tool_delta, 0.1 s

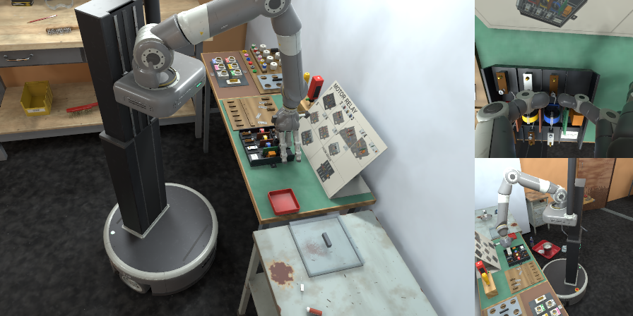R 280 1031 1106, 0 100 0, 26 0 -97, 13, tips 0 -20 158, 30 125 157, 0 17 160, -30 122 159. Base. Camera 1081, 6 72 69, 100 -9 0

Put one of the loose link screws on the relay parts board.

R500501505500500500501t500500500i500501500m500500500r500504496 B500500500
